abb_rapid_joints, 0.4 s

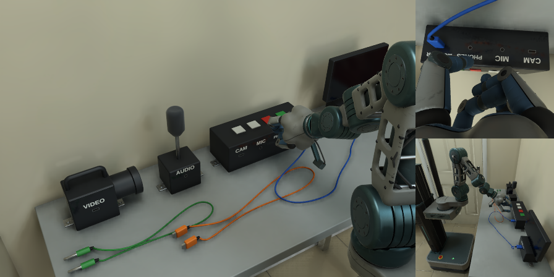R joints -6 27 0 147 -18 -18 -68, 651 -37 115, 81 1 -59, 37 76 53, 24, tips 0 -39 158, -15 0 130, 0 3 153, 22 0 97. Torso joints 512. Base. Camera -98 526 785, 72 -34 -60, -44 -90 -2
MoveAbsJ [-5.7,26.7,-0.2,146.7,-18.4,-17.5,-68.2], vmax, fine, tool0;
g_MoveTo 23.5;
Set_thumb [0.0,-39.3,157.5];
Set_index [-15.3,0.0,129.7];
Set_middle [0.0,3.2,152.9];
Set_ring [22.3,0.0,96.6];
Set_torso [511.9];
Set_base [0.0,0.0,0.0];

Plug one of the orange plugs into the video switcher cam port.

MoveAbsJ [-15.4,37.1,-1.7,146.4,-24.9,-10.4,-86.3], vmax, fine, tool0;
g_MoveTo 24.0;
Set_thumb [0.0,-39.9,158.2];
Set_index [-17.8,0.0,127.4];
Set_middle [0.0,3.4,152.5];
Set_ring [23.4,0.0,98.3];
Set_base [-0.1,0.0,0.0];
